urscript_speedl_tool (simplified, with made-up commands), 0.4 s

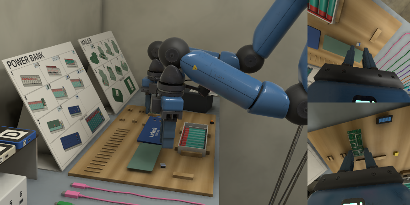R 29 414 1331, 0 100 0, 98 0 -20, 34. L 58 352 884, 0 100 0, 12 0 -99, 27. Base. Camera 435, 2 28 96, 100 -7 0

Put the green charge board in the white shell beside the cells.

right: speedl(in_tool([0.000, -0.001, -0.025, 0.00, 0.00, 0.00]), a=5)
right: rq_move(177)
left: speedl(in_tool([0.000, 0.000, 0.000, 0.00, 0.00, 0.00]), a=5)
left: rq_move(182)
set_base([0.000, 0.000, 0.000])
